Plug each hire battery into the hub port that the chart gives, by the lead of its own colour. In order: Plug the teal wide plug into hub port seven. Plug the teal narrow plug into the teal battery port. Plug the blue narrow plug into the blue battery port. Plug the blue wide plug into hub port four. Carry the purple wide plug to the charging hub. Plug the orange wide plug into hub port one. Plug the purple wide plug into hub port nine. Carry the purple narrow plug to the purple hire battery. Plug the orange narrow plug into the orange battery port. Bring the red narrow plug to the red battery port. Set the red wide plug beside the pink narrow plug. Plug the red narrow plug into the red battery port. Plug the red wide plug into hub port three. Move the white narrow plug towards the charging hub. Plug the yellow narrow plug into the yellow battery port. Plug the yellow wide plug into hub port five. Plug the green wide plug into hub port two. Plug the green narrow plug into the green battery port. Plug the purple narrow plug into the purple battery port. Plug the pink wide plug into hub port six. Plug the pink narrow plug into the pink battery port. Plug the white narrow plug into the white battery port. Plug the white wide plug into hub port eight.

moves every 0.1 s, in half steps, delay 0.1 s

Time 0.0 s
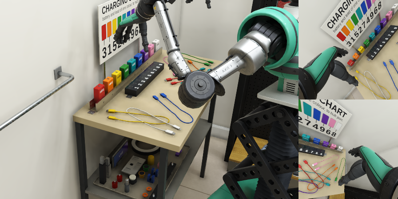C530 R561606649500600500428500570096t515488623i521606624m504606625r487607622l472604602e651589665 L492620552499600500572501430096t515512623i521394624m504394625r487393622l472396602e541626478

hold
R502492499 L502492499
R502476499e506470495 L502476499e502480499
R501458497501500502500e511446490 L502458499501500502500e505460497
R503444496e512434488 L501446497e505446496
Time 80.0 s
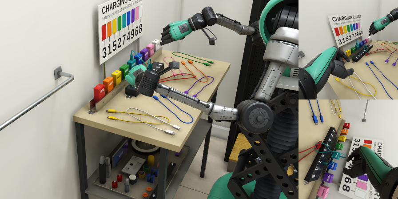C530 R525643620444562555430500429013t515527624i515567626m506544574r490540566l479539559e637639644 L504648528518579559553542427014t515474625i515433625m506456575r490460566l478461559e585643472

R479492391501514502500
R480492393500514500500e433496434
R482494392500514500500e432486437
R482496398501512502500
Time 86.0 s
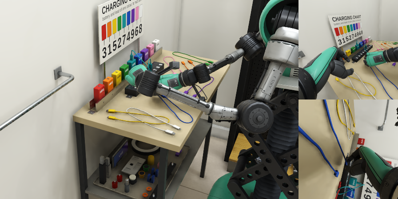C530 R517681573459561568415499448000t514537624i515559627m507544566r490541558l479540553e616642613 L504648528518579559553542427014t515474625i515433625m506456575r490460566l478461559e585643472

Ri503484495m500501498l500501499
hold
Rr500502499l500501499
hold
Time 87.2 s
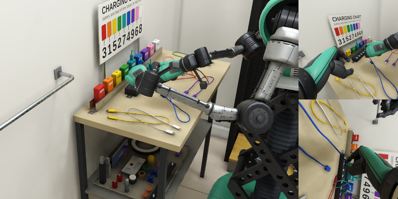C530 R520669575467572562410497456001t515536624i517559627m507545563r490543556l478542551e617642615 L504648528518579559553542427014t515474625i515433625m506456575r490460566l478461559e585643472

R535476533469522490500t503519493i502479492
R535478533469522490500t504522491i504477490
R531476534469520490500t504525490i505475489
R525478539468520493500t504527488i506472487e518506520
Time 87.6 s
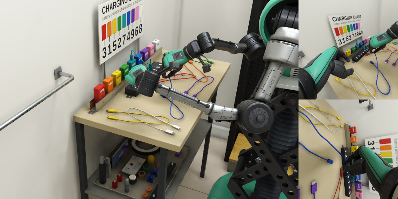C530 R527664581482586547404496471000t515536624i515558627m507545563r490543556l478542551e622644618 L504648528518579559553542427014t515474625i515433625m506456575r490460566l478461559e585643472

R514478544467520495500t504528488i506471487e509494540
R500478553467522495500t503521492i504478492e501482555
R489476558466520498500t502517494i503482493e500482548
R483478558465520501500t502514496i503485495e508492532
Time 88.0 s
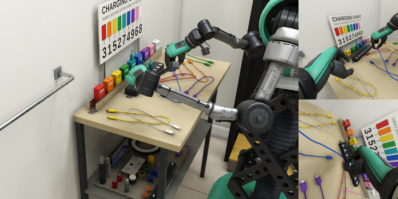C530 R531660590491596527401494487000t516537624i516558627m507545563r490543556l478542551e624643626 L504648528518579559553542427014t515474625i515433625m506456575r490460566l478461559e585643472

R483480558467520500500
R483478558467520500500t502515495
R480480562466520502500
R471480566467520504500
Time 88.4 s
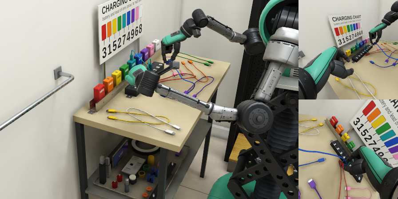C530 R527655601493600503400493503001t515536625i517559627m507545563r490543556l478542551e626642631 L504648528518579559553542427014t515474625i515433625m506456575r490460566l478461559e585644472

R460480571468520506500
R446478575468520508500
R435480580467520510500
R430480582468520512500t502516494i501483494
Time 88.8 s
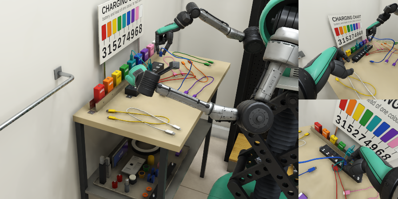C530 R519651615488597480402492520001t516536625i517559627m507545563r490543556l478542551e625641632 L504648528518579559553542427014t515474625i515433625m506456575r490460566l478461559e585644472

R431482584468520512500t502519493i502481493
R434484581471518513500t503521491i503478491e469464523
R437490575473518512500t503524490i504476490e470462527
R451506562476516511500t503526489i505473488
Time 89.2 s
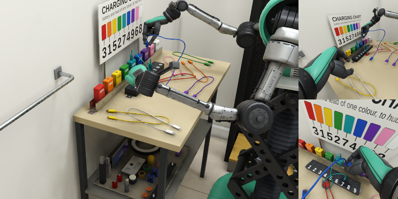C530 R504647632476589460407491535000t515537624i515559627m507545563r490543556l478542551e618635635 L504648528518579559553542427014t515474625i515433625m506456575r490460566l478461559e585643472

R467524539482512508500t504528487i506471486
R484540518490508507500e500500500
R494546507495506504500t506527488e512502508
R501542502t505520492i504478491e511506506
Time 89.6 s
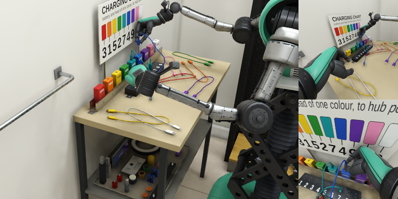C530 R496651641467581451411491544000t514537624i516558626m507545563r490543556l478542551e614632636 L503648528518579559553542427014t515474625i515433625m506456575r490460566l478461559e585643472

R502528499498502501500t503513496i502485495
R502514499
Rt502514495
Rt502515495
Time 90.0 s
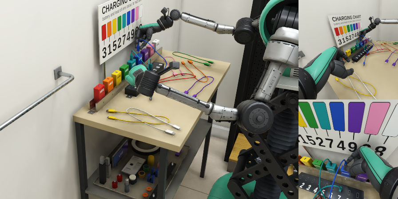C530 R496657641466580450412491546001t516536625i516559627m507545563r490543556l478542551e616633637 L504648528518579559553542427014t515474625i515433625m506456575r490460566l478461559e585644472

hold
R500500500
hold
hold
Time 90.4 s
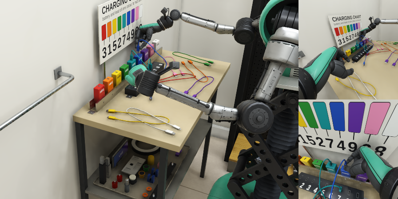C530 R496657641466580450412491546001t516536624i515559627m507545563r490543556l478542551e616633637 L504648528518579559553542427014t515474625i515433625m506456575r490460566l478461559e585643472

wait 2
R503510501496496502500
R503518503495492504500
R502518504495492504500
R500512500
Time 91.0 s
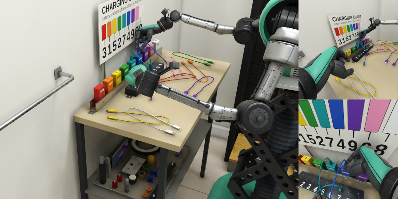C530 R496659641466578448410490543001t516536624i515559627m507545563r490543556l478542551e616633637 L504648528518579559553542427014t515474625i515433625m506456575r490460566l478461559e585643472

R499508498500496500500
R499510498502494499500
R500512500500494500500t501516494i503484494
R501512502499496498500t501519493i503481493
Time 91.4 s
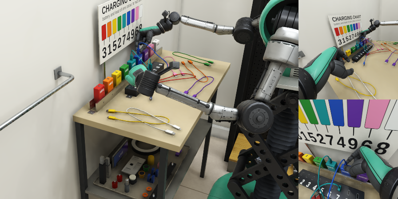C530 R496661641467578446409490540001t516536624i516559627m507545563r490543556l478542551e615632637 L504648528518579559553542427014t515474625i515433625m506456575r490460566l478461559e585643472

R500514500499496498500t501521492i504479492
R501514497t501523490i504476490
Rt502526489i505473488
Rt502527488i503470486
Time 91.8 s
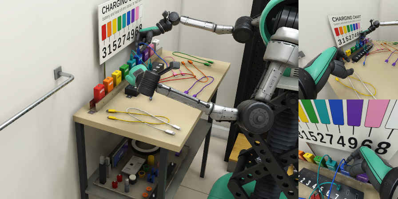C530 R496662642469577445408489538000t516537624i519559627m507545563r490543556l478542551e614631637 L504648528518579559553542427014t515474625i515433625m506456575r490460566l478461559e585643472

hold
hold
hold
R499510494
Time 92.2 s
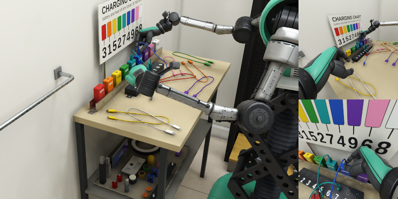C530 R496662642468577445408489538000t516537624i516559626m507545563r490543556l478542551e615631637 L504648528518579559553542427014t515474625i515433625m506456575r490460566l478461559e585643472

R498510495
R499512498501498497500
R501514502
R502516499499498498500
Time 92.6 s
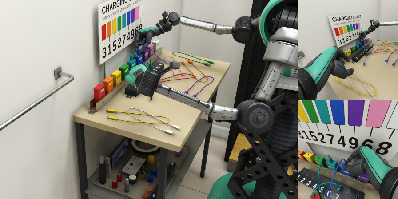C530 R496662641469577445408489537000t516537624i516559626m507545563r490543556l478542551e614631637 L504648528518579559553542427014t515474625i515433625m506456575r490460566l478461559e585643472

R502516495499498498500
R500516496
R502518499
hold
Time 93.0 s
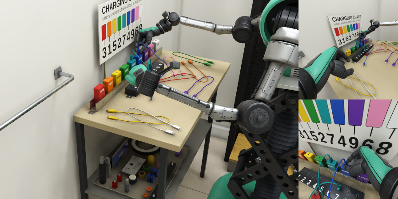C530 R496662641469577444407489536000t516537624i516559626m507545563r490543556l478542551e614631637 L504648528518579559553542427014t515474625i515433625m506456575r490460566l478461559e585643472

R501518497
hold
hold
Rt501527488
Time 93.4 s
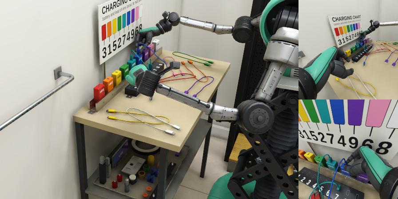C530 R496662641469577444407489536000t517537624i516559626m507545563r490543556l478542551e614631637 L504648528518579559553542427014t515474625i515433625m506456575r490460566l478461559e585643472

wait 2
R500520496t502536481i508462479
R499522494t503538479i509460477
R501524497t503538478i509459476
R502524504t502538479
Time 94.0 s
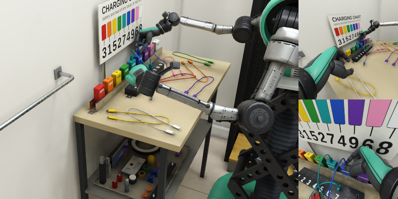C530 R496662641469577444407489536000t517538624i516559626m507545563r490543556l478542551e614631636 L504648528518579559553542427014t515474625i515433625m506456575r490460566l478461559e585643472

R502526499
R503524492
R502520495
R502522499t501535480i509457474
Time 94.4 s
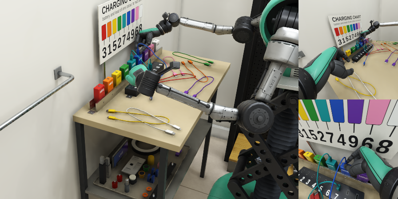C530 R496663641469577444408489536000t517540623i515560627m507545563r490543556l478542551e614631636 L504648528518579559553542427014t515474625i515433625m506456575r490460566l478461559e585643472

R501522497
R500522496
hold
Rt500534481
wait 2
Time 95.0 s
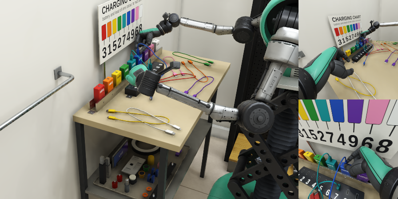C530 R496663641469577444408489536000t518540623i516561627m507545563r490543556l478542551e614631636 L504648528518579559553542427014t515474625i515433625m506456575r490460566l478461559e585643472

hold
R500510496t499518492i504476490
R499502498t501500500i500499500
R499502498t500499500i500501500
R499500498t500499500i500502500
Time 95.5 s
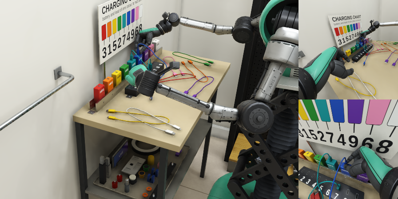C530 R496663641470577444407490536000t517538624i515562627m507545563r490543556l478542551e614631636 L504648528518579559553542427014t515474625i515433625m506456575r490460566l478461559e585644472

R502496499t500499499i500502499
R504486505t500498500i500502500
R507476510t499492500i499505499m500498503r500498504l500499503
R511466515t498492501i499503499m500498505r500499503
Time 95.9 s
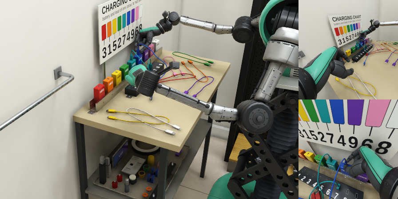C530 R497661642470578444407490536004t517536623i515565627m507545563r490543556l478542551e614631637 L504648528518579559553542427014t515474625i515433625m506456575r490460566l478461559e585644472

R515452519i499501499m500499508r500498507l501498506
R519440522i500499500r500499504l500499504
R524430524m500500504r500500504l500500503
R532430523500498500500r500500502l500500502
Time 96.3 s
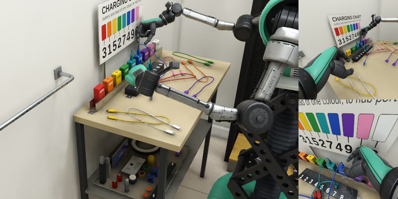C530 R500652645470578445407490536011t516529624i515567626m507543570r490541562l478540556e617630640 L504648528518579559553542427014t515474625i515433625m506456575r490460566l478461559e585643472

R549448511501496502500m499500502r500500502
R566472496502494504500m499500502r500500502
R585496483502494505500r500500502l501500501
R596510474502492505500m500501502r500499501
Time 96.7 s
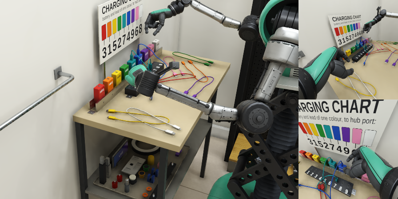C530 R512641647470578445407487534011t515529624i515566626m506543573r490541565l478540558e624632645 L503648528518579559553542427014t515474625i515433625m506456575r490460566l478461559e585643472

R602518469502490505500m500501501r500499501
R601518467502490505500l500499501
R600520468502490505500
R594518470502492505500
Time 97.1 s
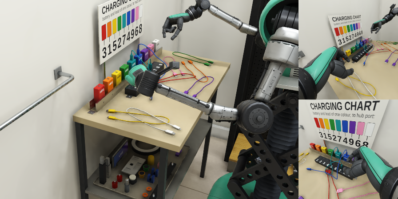C530 R533644641469578446406483528011t515529624i515566626m506544574r490540566l479539559e645640646 L504648528518579559553542427014t515474625i515433625m506456575r490460566l478461559e585643472

R575514477502492504500
R552510483501494502500
R526506490
hold
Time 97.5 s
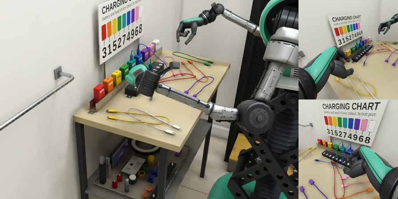C530 R547647636470578446405480524011t515529624i515566626m506544574r490540566l478539560e662642644 L504648528518579559553542427014t515474625i515433625m506456575r490460566l478461559e585643472

hold
hold
hold
R508500512502496504500t500498500i500501499 L505502511497498503500t500496500i500502500
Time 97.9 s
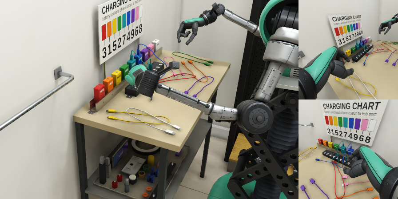C530 R547647636470578446405480523011t515529624i515566626m506544574r490540566l478539560e663642644 L504648528518579559553542427014t515474625i515433625m506456575r490460566l478461559e585643472

R517502527503492507500 L510504526490498507500t500494500i500504500
R532504547505488511500i500501500 L517508552483496512500
R542504564508482512500 L523510571477494517500i500504500
R551504578509478516500 L528514582472492521500t500495499i500504499m500500499
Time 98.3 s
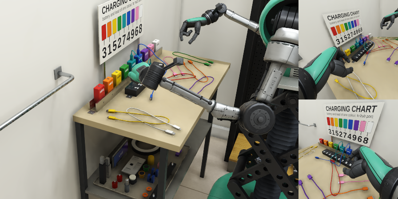C530 R552648643469578446405474516014t515527624i515567625m506544574r490540566l478539560e666641645 L506650535512585552552539424007t515468625i516436625m506457575r490460566l478461559e587644472

R555504583510478517500 L528514586471492524500t501487496i502512496m500500497r500499498l501499498
R554504581509478516500 L529516588471492524500t500498500i500501500m500500499r500499500l501500500
R548504571508480514500 L531516587472492526500t501494498i501505499m500500499r500500499l500500499e504512529
R534502555508484512500 L529516588472494526500t500508502i499495502m500500502r500500502l500500501e502516539
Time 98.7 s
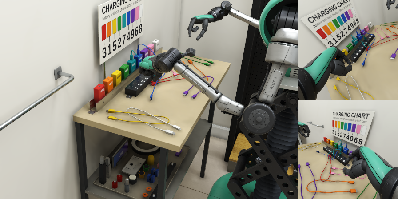C530 R563648660469578446407462499014t515527624i515567626m506544574r490540566l478539560e670638647 L511653552494594533551531420000t515461623i516443624m506457573r490460565l479461559e590646474

R523502536506490508500 L529516588472496526500r500500501l500500501e497514546
R510500517503494503500 L528516586472496526500t499507502m500500501e493514552
L530518585472496526500e496514559
L528518586473496528500e497514565
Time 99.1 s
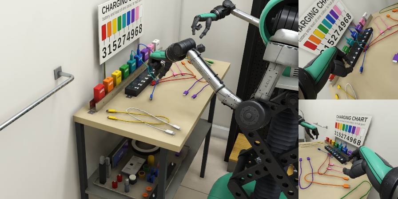C530 R567648667469579447410458491014t515527624i515567626m506544574r490540566l478539560e670637649 L517657570476596513548523416004t515467625i516440625m506456574r490460566l479461559e589649483

L528518586473498528500
L528518586473498528500e489504567
R502500499 L528518586473500528500e471492557
L529520583473502528500e456484553
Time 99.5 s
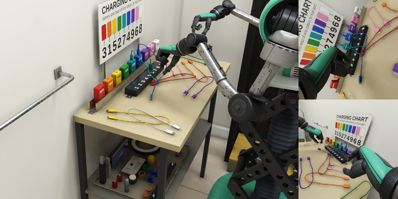C530 R567649666469579447410458491014t515527624i515567626m506544574r490540566l478539560e670637649 L522661588458590493546515413005t515468625i516440625m506456574r490460566l479461560e588651498

L529520583474502529500e451478555
L528522582474502529500e460476567
L528522580475502527500e482480576
L524528568478502523500e501486570
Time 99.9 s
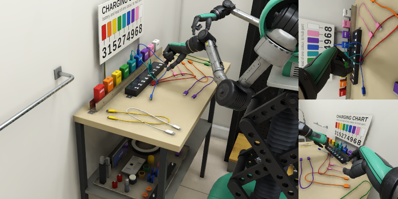C530 R567649666469579447410458491014t515527624i515567626m506544574r490540566l478539560e670637649 L527665605440576477543506410005t515468625i516440625m506456574r490460566l479461560e578647511

R500500500 L520534553482502519500
L511542530491502513500
L506546513494502507500
L502538504497502503500
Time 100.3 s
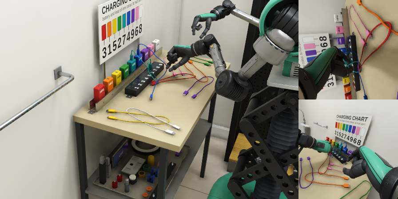C530 R567649666469579447410458491014t515527624i515567626m506544574r490540566l478539560e670637649 L530673615431565469542501409005t515468625i516440625m506456574r490460566l479461560e580645523

L501524502
L502514499
hold
L499500498
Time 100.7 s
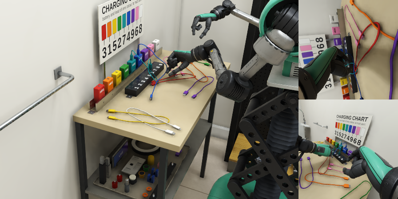C530 R567649666469579447410458491014t515527624i515567626m506544574r490540566l478539560e670637649 L531677615430564469541501409005t515468625i516440625m506456574r490460566l479461560e581645523

hold
hold
hold
L502506499
L501514497498500501500
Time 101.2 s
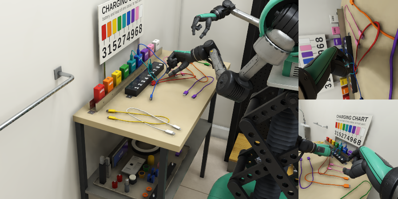C530 R567649666469579447410458491014t515527624i515567626m506544574r490540566l478539560e670637649 L530677615430564469541501409005t515468625i516440625m506456574r490460566l479461560e581645523

L502524495
L502528495
L502526495
L501520497
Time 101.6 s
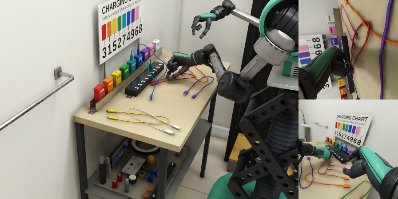C530 R567649666469579447410458491014t515527624i515567626m506544574r490540566l478539560e670637649 L531683614430564469541500409005t515468625i516440625m506456574r490460566l479461560e581646523

L500516500
L500512500
L500508500
L500506500
